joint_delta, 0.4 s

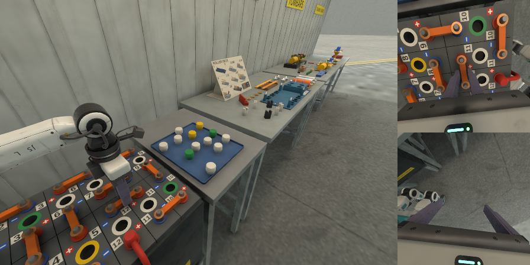R joints 33 111 -18 102 111 -102 5, 302 -527 208, 0 0 -100, 0 -100 0, 128. L joints 84 37 -81 96 -94 96 8, 480 169 45, 0 0 -100, -77 -64 0, 25. Torso joints 315. Base. Camera 158 -12 465, 83 -11 -54, -13 -99 0

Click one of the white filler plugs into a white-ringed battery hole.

L503501502502502503501504 B500500500
